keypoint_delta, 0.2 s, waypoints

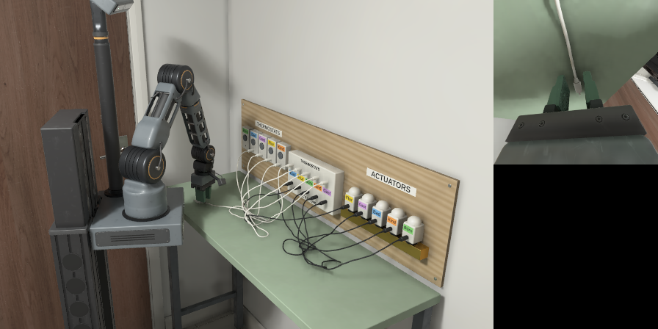R -174 805 1790, -3 100 1, -50 0 -87, 27. Base. Camera 837, 0 35 94, 100 0 0

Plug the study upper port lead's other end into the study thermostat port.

R499517500488499478514499524 B500500500
